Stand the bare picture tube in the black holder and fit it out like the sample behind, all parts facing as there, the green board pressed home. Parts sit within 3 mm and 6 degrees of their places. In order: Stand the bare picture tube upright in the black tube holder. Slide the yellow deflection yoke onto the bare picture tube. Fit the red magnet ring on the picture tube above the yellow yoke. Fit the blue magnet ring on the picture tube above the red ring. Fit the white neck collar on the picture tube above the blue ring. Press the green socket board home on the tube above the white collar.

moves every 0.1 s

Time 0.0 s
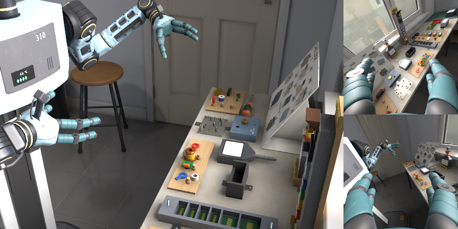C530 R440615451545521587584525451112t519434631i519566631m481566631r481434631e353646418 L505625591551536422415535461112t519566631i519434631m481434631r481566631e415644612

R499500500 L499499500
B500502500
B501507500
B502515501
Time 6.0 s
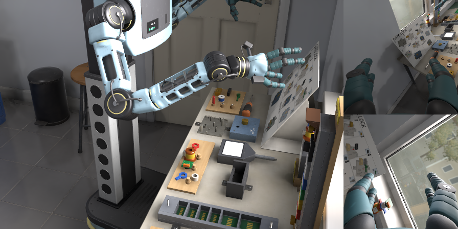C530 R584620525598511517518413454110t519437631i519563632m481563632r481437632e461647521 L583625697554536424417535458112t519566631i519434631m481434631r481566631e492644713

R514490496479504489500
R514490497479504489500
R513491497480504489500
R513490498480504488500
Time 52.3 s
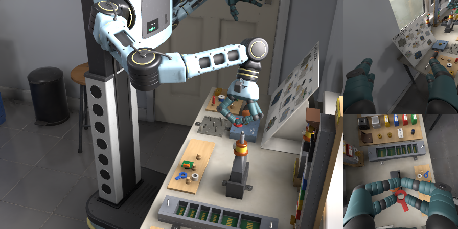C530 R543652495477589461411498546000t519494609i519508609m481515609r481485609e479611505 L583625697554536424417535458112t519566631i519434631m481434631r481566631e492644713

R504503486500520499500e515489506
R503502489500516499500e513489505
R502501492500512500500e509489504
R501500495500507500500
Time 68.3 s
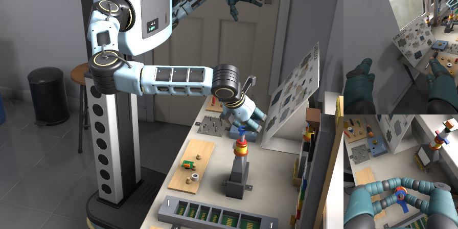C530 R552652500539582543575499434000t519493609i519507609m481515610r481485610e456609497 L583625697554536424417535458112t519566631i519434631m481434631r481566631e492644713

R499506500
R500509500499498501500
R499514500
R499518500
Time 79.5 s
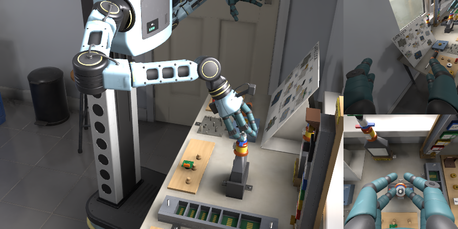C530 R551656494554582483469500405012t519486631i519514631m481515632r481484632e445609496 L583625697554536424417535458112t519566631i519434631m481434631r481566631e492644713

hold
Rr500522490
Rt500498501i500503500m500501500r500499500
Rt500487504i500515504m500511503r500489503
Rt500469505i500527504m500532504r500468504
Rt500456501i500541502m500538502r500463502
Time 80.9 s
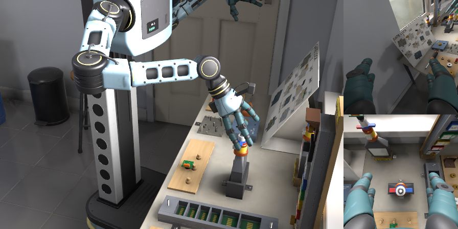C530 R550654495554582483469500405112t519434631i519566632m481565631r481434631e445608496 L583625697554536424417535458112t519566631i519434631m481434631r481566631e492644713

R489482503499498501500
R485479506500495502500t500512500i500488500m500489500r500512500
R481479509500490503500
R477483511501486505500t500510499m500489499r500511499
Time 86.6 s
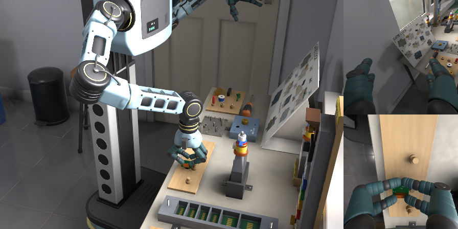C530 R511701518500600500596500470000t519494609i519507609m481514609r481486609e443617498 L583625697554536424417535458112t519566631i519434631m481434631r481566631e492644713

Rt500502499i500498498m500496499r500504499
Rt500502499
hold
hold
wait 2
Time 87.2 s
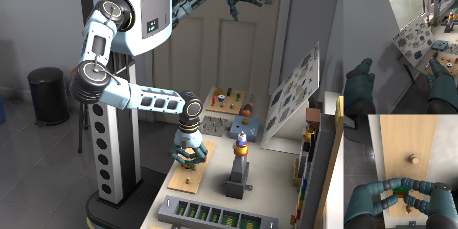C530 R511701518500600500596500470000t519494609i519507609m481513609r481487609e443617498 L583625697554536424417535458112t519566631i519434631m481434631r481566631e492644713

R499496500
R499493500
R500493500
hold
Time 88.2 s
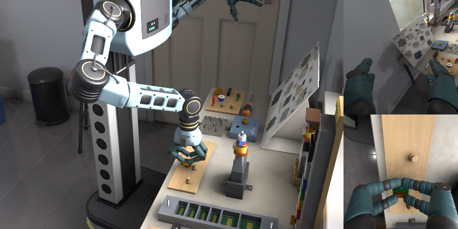C530 R510699518500600499596500471000t519494609i519507609m481513609r481487609e442616498 L583625697554536424417535458112t519566631i519434631m481434631r481566631e492644713

R488501491499500501500
R487503491499500501500
R491504493
R495505496t500500499r500502499
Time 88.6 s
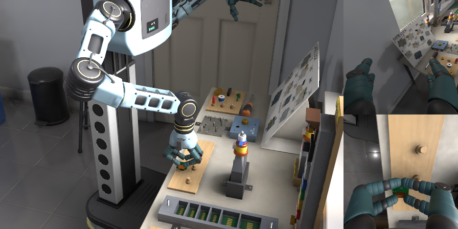C530 R506700515499600498596500471000t519494609i519507609m481513609r481487609e439615498 L583625697554536424417535458112t519566631i519434631m481434631r481566631e492644713

Rt500495501i500504501m500502500r500498500
R499502500t500486502i500513502m500508501r500492501
Rt500481502i500518502m500513502r500487502
Rt500484501i500516501m500512502
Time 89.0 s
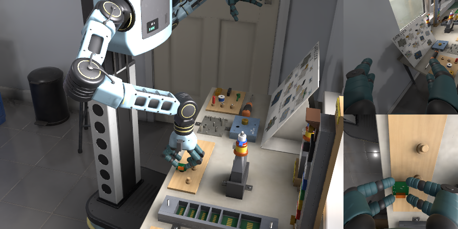C530 R506701515499600498596500471024t519479611i519519611m481521610r481479610e439615498 L583625697554536424417535458112t519566631i519434631m481434631r481566631e492644713

Rm500508501
hold
hold
hold
R500497502
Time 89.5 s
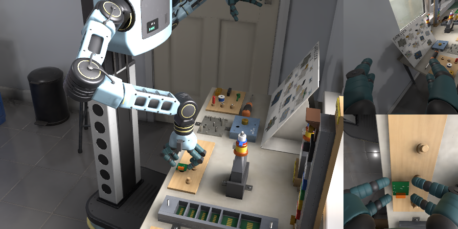C530 R506701515499600498596500471037t519474611i519526611m481526611r481474611e439615498 L583625697554536424417535458112t519566631i519434631m481434631r481566631e492644713

R500496504
R501496507501500499500
R501498509502500499500
R501499508
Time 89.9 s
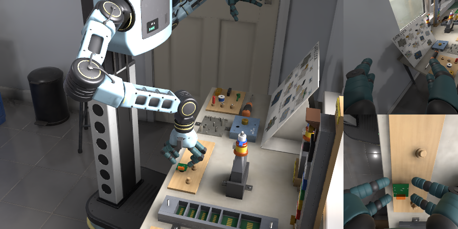C530 R507700517500600499596500471037t519474611i519526611m481526611r481474611e439615498 L583625697554536424417535458112t519566631i519434631m481434631r481566631e492644713

hold
hold
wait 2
R499504500
R499507499
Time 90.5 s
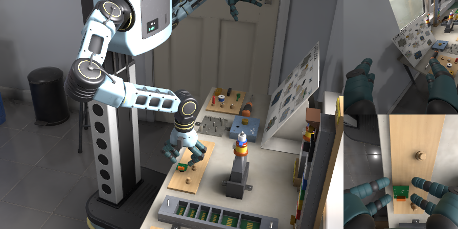C530 R507700518500600500596500471037t519474611i519526611m481526611r481474611e439615498 L583625697554536424417535458112t519566631i519434631m481434631r481566631e492644713

R499509499
R499508500
hold
hold
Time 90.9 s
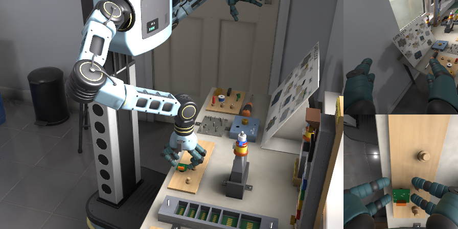C530 R507703518500600500596500471037t519474611i519526611m481526611r481474611e440617498 L583625697554536424417535458112t519566631i519434631m481434631r481566631e492644713

hold
Rt500504498i500496498m500496498r500504498
Rt500510498i500490498m500490498r500510498
Rt500510499i500489499
Rt500502499i500498499m500499499r500501499
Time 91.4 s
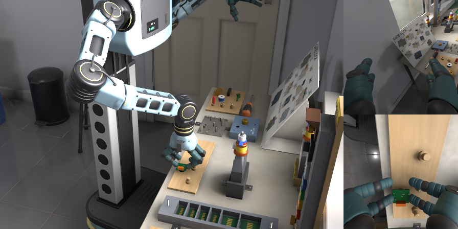C530 R507703518500600500596500471022t519481609i519519609m481520609r481480609e440617498 L583625697554536424417535458112t519566631i519434631m481434631r481566631e492644713

Rt500503499i500495498m500496498r500504498
Rt500503498i500495497m500495497r500505497
Rt500505498i500493497m500494497r500506497
Rm500493497r500507497
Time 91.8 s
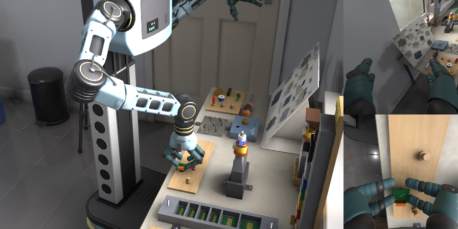C530 R507703518500600500596500471013t519485608i519514607m481519609r481481609e440617498 L583625697554536424417535458112t519566631i519434631m481434631r481566631e492644713

Ri500497498m500492496r500507496
Rt500502499i500498499r500508496
Ri500498499m500491495r500509495
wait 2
R499496500
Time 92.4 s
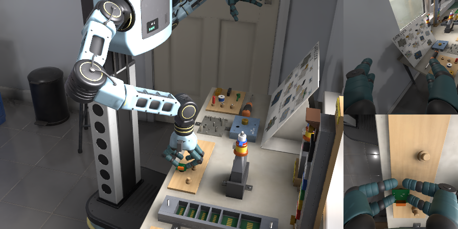C530 R507703518500600500596500471006t519488606i519510605m481519609r481481609e440617498 L583625697554536424417535458112t519566631i519434631m481434631r481566631e492644713

R499491500
R500484500
R500479500
R499478500
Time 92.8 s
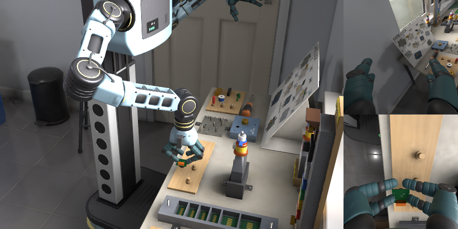C530 R507697518500600500596500471006t519488606i519510605m481519609r481481609e439615498 L583625697554536424417535458112t519566631i519434631m481434631r481566631e492644713

R499480500
R499487500
R499493500
hold
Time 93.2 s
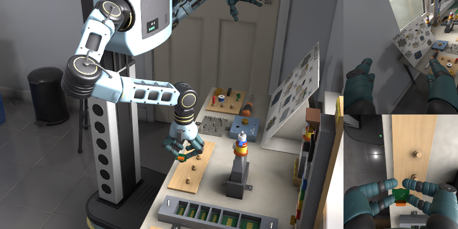C530 R507693518500600500596500471006t519488606i519510605m481519609r481481609e438613497 L583625697554536424417535458112t519566631i519434631m481434631r481566631e492644713

hold
hold
R501497499500502500500
R503494499500505500500
R507487497500509500500
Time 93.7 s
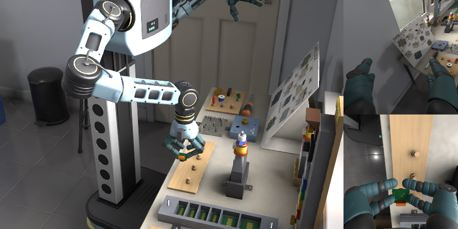C530 R508692517500600500595500468006t519488606i519510605m481519609r481481609e438613497 L583625697554536424417535458112t519566631i519434631m481434631r481566631e492644713

R510481496500514500500
R514474494500518500500
R516471493500521500500
R518469492500523500500
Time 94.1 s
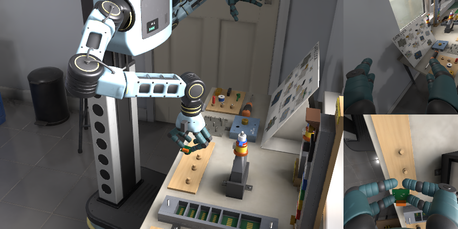C530 R513683515500600500585500448006t519488606i519510605m481519609r481481609e440612497 L583625697554536424417535458112t519566631i519434631m481434631r481566631e492644713

R519470491500524500500
R521470490500524500500
R522471490500524500500
R522471490500524500500
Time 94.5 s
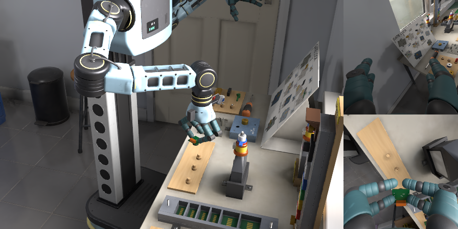C530 R520673512500600500567501426006t519488606i519510605m481519609r481481609e445611496 L583625697554536424417535458112t519566631i519434631m481434631r481566631e492644713

R522471489500524500500e520493499
R522472489500523500500
R522472488500523500500
R522472488500524500500
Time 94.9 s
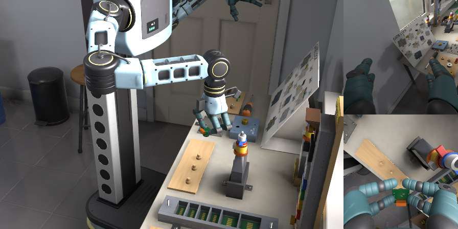C530 R528663507499600501543501410006t519488606i519510605m481519609r481481609e452609496 L583625697554536424417535458112t519566631i519434631m481434631r481566631e492644713

R521472488500524500500
R521472488499524500500
R522474488499523500500
R523479488499524500500
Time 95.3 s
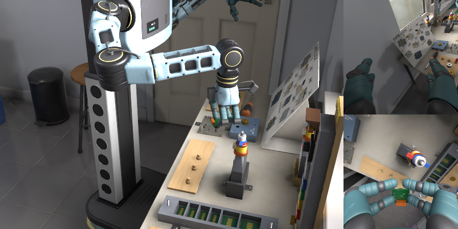C530 R536654503499600501515501401006t519488606i519510605m481519609r481481609e460607497 L583625697554536424417535458112t519566631i519434631m481434631r481566631e492644713

R525485487500524500500
R527493485500524499500
R528500484499523499500
R527504485499521499500
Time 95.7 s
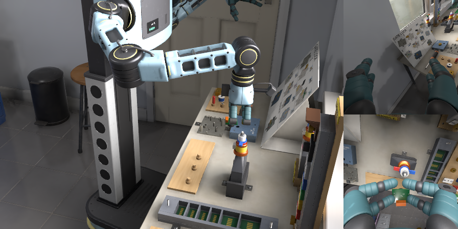C530 R546651498499600501486501401006t519488606i519510605m481519609r481481609e469606499 L583625697554536424417535458112t519566631i519434631m481434631r481566631e492644713

R524505487499519500500
R518504490499514500500
R512503493499510499500
R506501496
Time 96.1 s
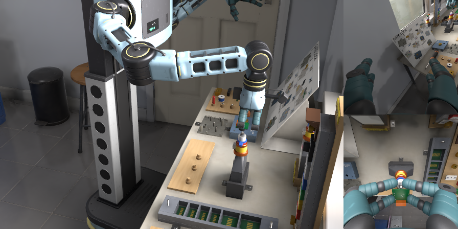C530 R552653494499600501470501405006t519488606i519510605m481519609r481481609e477606503 L583625697554536424417535458112t519566631i519434631m481434631r481566631e492644713

hold
hold
hold
R499501500
R499503500499500501500
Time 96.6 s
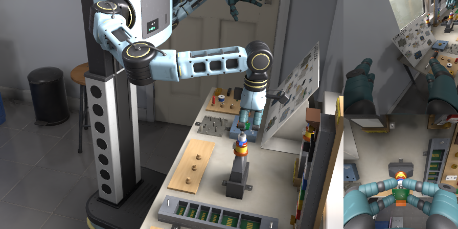C530 R553653494500600501469501405006t519488606i519510605m481519609r481481609e477606503 L583625697554536424417535458112t519566631i519434631m481434631r481566631e492644713

R499505500
R499506500
R499507501
R499508501
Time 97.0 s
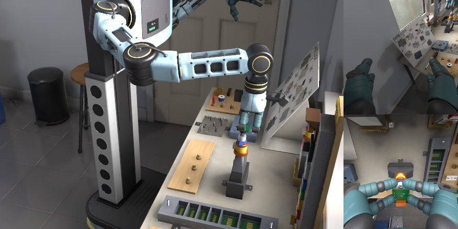C530 R553655494499600500469500405006t519488606i519510605m481519609r481481609e478606503 L583625697554536424417535458112t519566631i519434631m481434631r481566631e492644713

R499509500
R499511500
R499514500
R499516500r500508496
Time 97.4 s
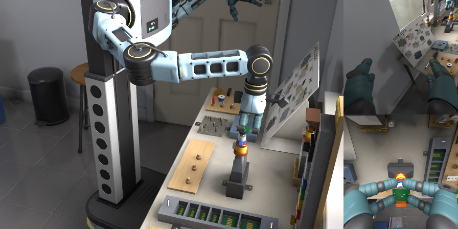C530 R553656494499600500469499405006t519488606i519510605m481520608r481482607e478607503 L583625697554536424417535458112t519566631i519434631m481434631r481566631e492644713

R499516500r500508497
R499516499500500500500
hold
hold
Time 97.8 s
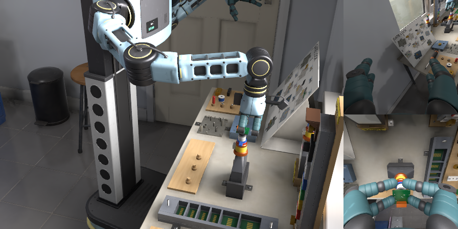C530 R553657494498600500469499405006t519488606i519510605m481520607r481482606e478607504 L583625698554535424417535458112t519566631i519434631m481434631r481566631e492644713

R500512499
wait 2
R500509499
R500505499
R500502499
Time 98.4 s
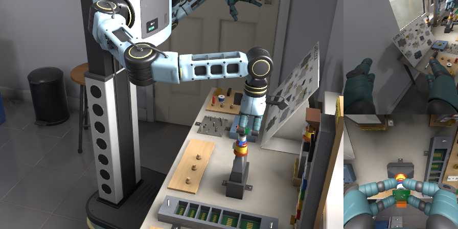C530 R553657494498600500469499405006t519488606i519510605m481520607r481482606e478607504 L583625697554536424417535458112t519566631i519434631m481434631r481566631e492644713

R499499499
Rt500496502i500504502m500494500r500504500
R499500500t500490505i500512506m500502503r500497503
Rt500485506i500517507m500508504r500491504
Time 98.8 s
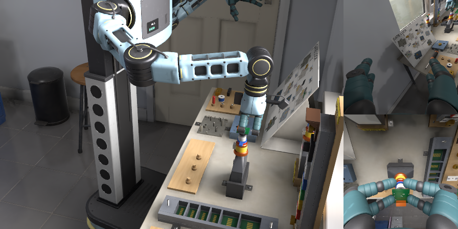C530 R553657494498600500469499405013t519484608i519513607m481519609r481481608e478607503 L583625697554536424417535458112t519566631i519434631m481434631r481566631e492644713

Rm500509504r500490504
R499501500i500509503m500511504r500490504
Rr500496501
Rm500502500
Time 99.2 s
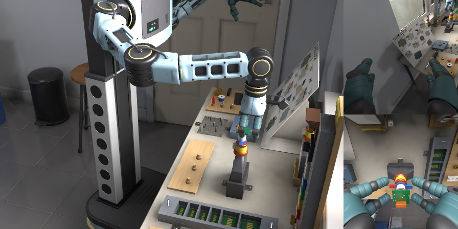C530 R553657494498600500469499405038t519472612i519527612m481529613r481472612e478607503 L583625697554536424417535458112t519566631i519434631m481434631r481566631e492644713

Rt500492505i500510506m500508506r500492506
R499494500t500484516i500517518m500516518r500484518
R499489500t500469518i500532518m500531518r500468518
R496481502499500498500t500471513i500531513m500530513r500469513
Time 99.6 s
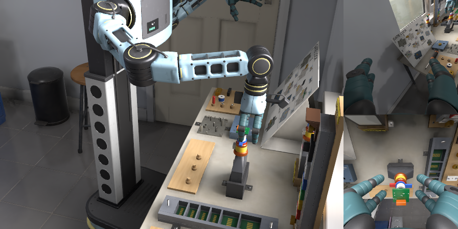C530 R553656494499600500469499405071t519456627i519543627m481543627r481457627e478606503 L583625697554536424417535458112t519566631i519434631m481434631r481566631e492644713

R493477504497501495500m500522504
R487477507494501490500t500490500i500511500r500489500
R483481509492502485500
R479486512490502482500m500502500
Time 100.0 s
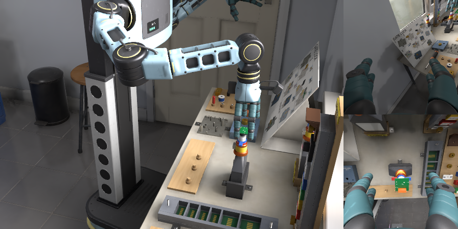C530 R550648496509599493468496405112t519434631i519565631m481565631r481435631e469605499 L583625697554536424417535458112t519566631i519434631m481434631r481566631e492644713

R477488513489503481500i500501500m500501500r500499500
R477489514489503481500
R477489514490503481500
R478490513490502481500
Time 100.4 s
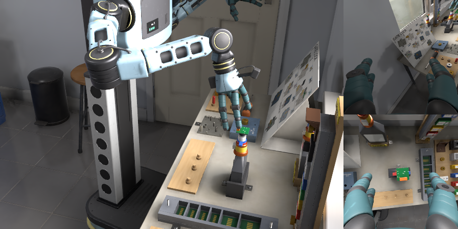C530 R543644500531593479463491408112t519434631i519566631m481566631r481434631e452605495 L583625697554536424417535458112t519566631i519434631m481434631r481566631e492644713

R479491513491502483500
R483493510493502486500
R488495508495501490500
hold
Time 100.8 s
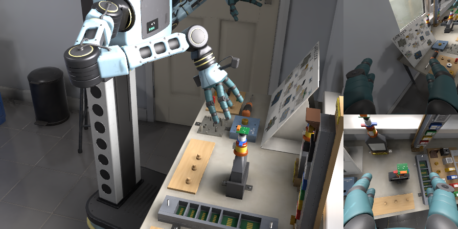C530 R537641504546583469459489409112t519434631i519566631m481566631r481434631e440603495 L583625697554536424417535458112t519566631i519434631m481434631r481566631e493644713

hold
hold
hold
hold
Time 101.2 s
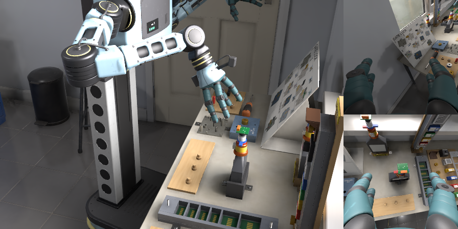C530 R537641504548582468459489409112t519434631i519566631m481566631r481434631e439603495 L583625697554536424417535458112t519566631i519434631m481434631r481566631e492644713

hold
hold
hold
hold
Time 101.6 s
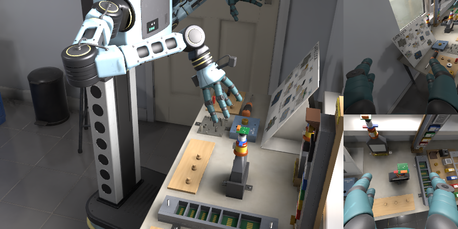C530 R537641504548582468459489409112t519434631i519566631m481566631r481434631e439603495 L583625697554536424417535458112t519566631i519434631m481434631r481566631e492644713

done
